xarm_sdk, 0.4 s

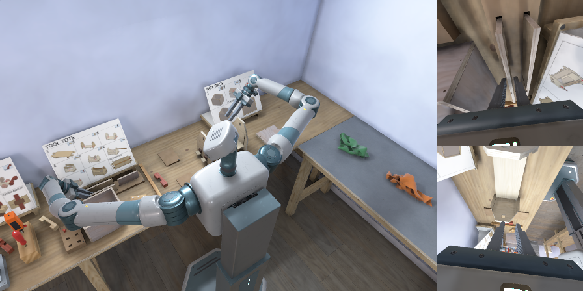R 552 -371 1182, 3 64 -77, -100 5 -1, 30. L 642 494 925, 0 -58 -82, 100 1 0, 22. Base. Camera -550 476 2342, 57 -40 -71, -55 -83 3
right.set_servo_cartesian([552.4, -370.9, 1182.5, -179.6, 40.0, -92.4])
right.set_gripper_position(199)
left.set_servo_cartesian([642.1, 493.7, 924.8, -179.8, 35.1, 90.5])
left.set_gripper_position(145)
base.move(0.0, 0.0, 0.0)

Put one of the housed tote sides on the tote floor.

right.set_servo_cartesian([552.3, -370.9, 1182.5, -179.6, 40.1, -92.4])
left.set_servo_cartesian([641.9, 493.9, 921.8, -180.2, 34.8, 90.3])
left.set_gripper_position(0)
base.move(0.0, 0.1, 0.0)
